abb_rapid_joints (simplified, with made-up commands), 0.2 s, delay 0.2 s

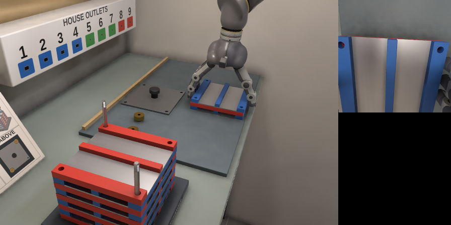R joints 49 43 33 97 -43 54 -33, 593 -240 51, 4 1 -100, 97 25 4, 152, tips 0 -100 171, 30 83 178, 0 86 177, -30 83 178. Torso joints 764. Base. Camera 270 530 462, 47 -72 -51, -82 -57 4
MoveAbsJ [48.8,42.9,32.6,97.0,-42.7,54.4,-32.9], v10, fine, tool0;
g_MoveTo 152.3;
Set_thumb [0.0,-100.2,171.3];
Set_index [30.3,83.0,177.9];
Set_middle [0.0,85.8,177.5];
Set_ring [-30.3,83.0,178.0];
Set_torso [763.7];
Set_base [0.0,0.0,0.0];

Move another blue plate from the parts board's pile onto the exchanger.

MoveAbsJ [48.9,42.9,32.6,97.1,-42.7,54.2,-32.8], v10, fine, tool0;
g_MoveTo 140.7;
Set_thumb [0.0,-58.6,183.8];
Set_index [30.3,71.0,182.5];
Set_middle [0.0,63.6,182.3];
Set_ring [-30.3,64.5,183.7];
